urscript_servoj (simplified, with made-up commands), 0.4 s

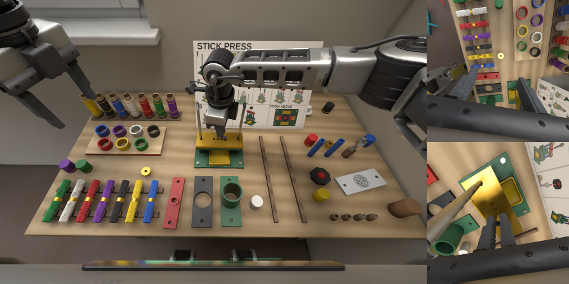R joints 82 14 -97 86 -98 83 -2, 441 -23 121, -1 -5 -100, 96 -26 0, 9. L joints 88 65 -68 122 -80 108 -51, 350 261 310, 0 0 -100, 94 -34 0, 69. Torso joints 434. Base. Head 0 55. Camera 112 0 536, 57 0 -82, 0 -100 0
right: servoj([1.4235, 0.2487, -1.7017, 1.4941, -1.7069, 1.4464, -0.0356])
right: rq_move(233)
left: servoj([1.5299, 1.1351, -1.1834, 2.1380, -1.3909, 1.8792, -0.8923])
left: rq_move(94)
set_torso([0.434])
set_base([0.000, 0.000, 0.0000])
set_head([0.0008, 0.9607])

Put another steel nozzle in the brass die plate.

right: servoj([1.4165, 0.2408, -1.7058, 1.4842, -1.7123, 1.4403, -0.0360])
right: rq_move(254)
